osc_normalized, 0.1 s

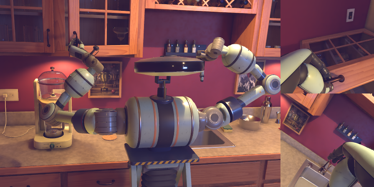R 304 -261 1442, 29 0 -96, 96 0 29, 96, tips 15 -12 123, 21 106 124, 4 106 125, -13 107 122. L 536 348 1575, 88 -4 48, -4 -100 -2, 0, tips 16 -40 123, 21 -53 125, 5 -49 123, -12 -49 122. Camera -1094 326 1709, 95 -20 -25, -19 -98 4

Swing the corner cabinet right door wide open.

[0.000, 0.000, 0.000, 0.000, 0.000, 0.000, -1.00, 0.000, 0.000, 0.000, 0.000, 0.000, 0.000, 0.000, 0.000, 0.000, 0.000, 0.000, 0.000, -0.014, -0.001, -0.002, 0.002, 0.008, 0.007, 1.00, 0.000, 0.000, 0.000, 0.000, 0.000, 0.000, 0.000, 0.000, 0.000, 0.000, 0.000, 0.000]
